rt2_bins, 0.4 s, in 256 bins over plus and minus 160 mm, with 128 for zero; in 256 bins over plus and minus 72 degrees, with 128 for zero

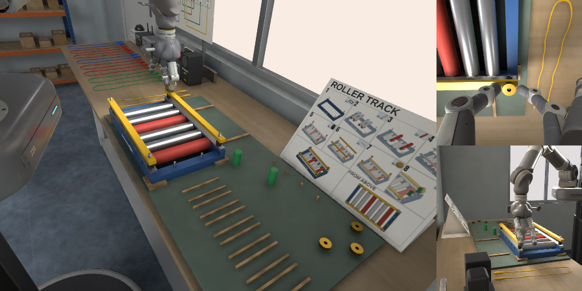R 414 601 945, 1 0 -100, -27 96 0, 32, tips 0 -29 176, 30 125 157, 0 27 178, -30 125 157. Base. Camera 341 -391 1363, 24 78 -58, 97 -24 8

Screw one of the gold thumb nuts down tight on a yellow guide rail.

0 128 128 128 128 128 207 201 128 128 128 128 128 128 128 128 128 128 128 128 128 128 128
